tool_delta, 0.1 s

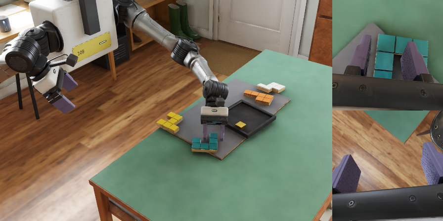R -309 570 923, 50 86 14, 10 10 -99, 94. L 126 839 1047, -11 59 -80, -99 0 14, 47. Base. Camera 1692, -3 57 82, 100 5 0

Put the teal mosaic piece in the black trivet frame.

R500500500 L492499506500500500500 B500500500
